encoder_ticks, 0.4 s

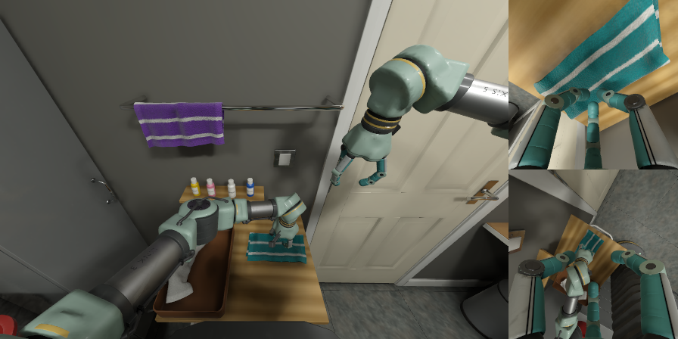R joints 118 49 -92 109 -117 119 21, 475 -250 435, 19 -1 -98, -98 1 -19, 61, tips 0 -39 147, 34 19 147, -33 19 146. L joints 72 -8 -97 64 -140 90 130, 524 -118 68, 15 0 -99, 17 99 2, 13, tips 0 15 147, 13 -7 147, -13 -7 146. Torso joints 506. Base. Head 0 35. Camera 115 -3 708, 82 0 -58, 0 -100 0
3388,2605,1001,3291,716,3403,2285,61,0,-39,147,34,19,147,-33,19,146,2866,1958,948,2771,453,3076,3522,13,0,15,147,13,-7,147,-13,-7,146,506,0,0,2048,2048,2445

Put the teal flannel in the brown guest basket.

3453,2585,1004,3259,734,3453,2252,61,0,-39,147,34,19,147,-34,19,146,2848,1917,958,2722,424,3079,3615,14,0,15,147,13,-7,147,-13,-7,146,506,0,0,2048,2047,2446
